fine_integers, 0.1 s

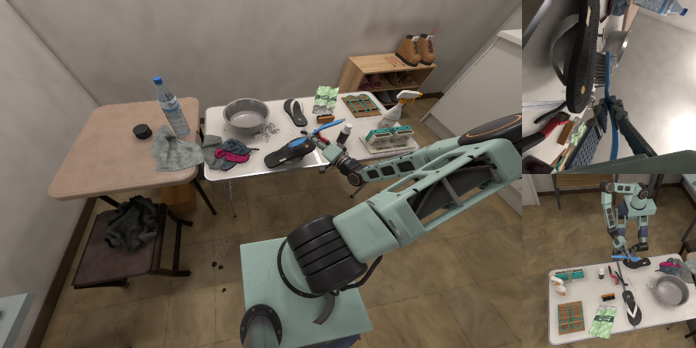R 540 -202 144, 93 33 -16, -9 63 78, 9. Base. Camera -10 124 728, 55 -9 -83, -16 -99 0
54005,-20173,14393,5077,17522,9022,887,0,0,0

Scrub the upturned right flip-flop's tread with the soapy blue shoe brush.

53712,-18178,12364,5130,17507,9044,0,1,-6,0
